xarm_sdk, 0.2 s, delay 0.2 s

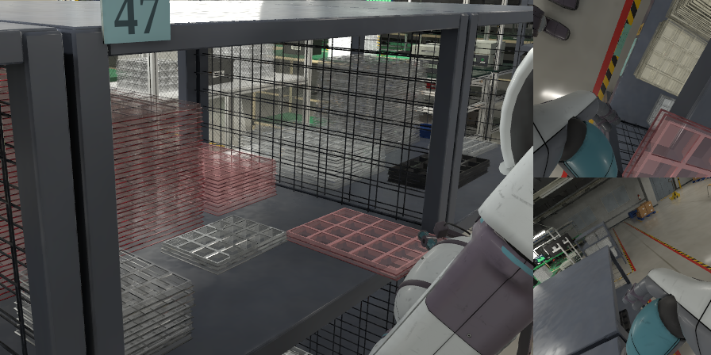R 440 -339 1434, 80 -29 -52, -40 -91 -9, 119, tips 21 -14 152, 30 130 154, 6 130 155. L 447 -231 828, 81 -53 -26, 21 -16 97, 119, tips 21 16 151, 30 -133 152, 6 -132 153. Camera -20 819 1363, 61 -73 -30, -76 -65 2
right.set_servo_cartesian([440.4, -339.3, 1433.8, -170.2, -58.0, -31.7])
right.set_gripper_position(850)
right.move_thumb(21.3, -13.6, 151.9)
right.move_index(30.0, 129.6, 153.6)
right.move_middle(5.7, 130.2, 154.5)
left.set_servo_cartesian([446.6, -230.9, 828.3, 105.1, -1.0, 56.5])
left.set_gripper_position(850)
left.move_thumb(20.9, 16.2, 150.9)
left.move_index(29.7, -132.6, 151.9)
left.move_middle(5.8, -131.8, 153.2)

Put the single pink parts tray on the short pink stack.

right.set_servo_cartesian([440.5, -339.4, 1433.7, -170.2, -58.0, -31.7])
left.set_servo_cartesian([459.7, -241.3, 849.5, 90.0, -0.5, 59.5])
left.set_gripper_position(725)
left.move_thumb(20.9, 4.3, 153.6)
left.move_index(29.6, -117.3, 155.1)
left.move_middle(5.9, -114.9, 155.0)
